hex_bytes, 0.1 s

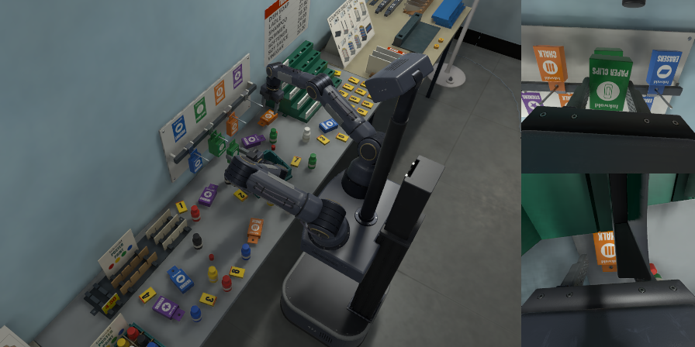R 50 1464 1620, -11 99 -9, 80 3 -60, 64. L -111 1350 1217, -83 3 56, -56 -5 -83, 53. Base. Camera 1533, 0 77 63, 100 0 0

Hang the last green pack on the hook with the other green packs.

7FC7FC8087EA8098016B77F37FE7F97ED7EF7FB8C1800800800
